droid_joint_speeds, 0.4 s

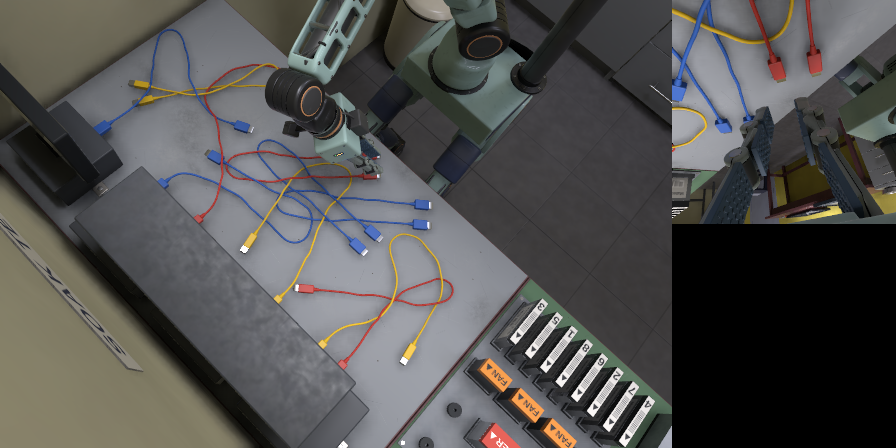R joints 44 35 55 90 -2 91 -129, 418 48 905, -43 36 -82, -64 -77 0, 26. Torso joints 163. Base. Camera 851 229 1786, -31 -15 -94, -69 71 12

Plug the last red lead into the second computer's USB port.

[-0.02, 0.07, -0.04, 0.10, -0.06, -0.15, -0.02, 0.81, 0.000, 0.000, 0.000, 0.000]
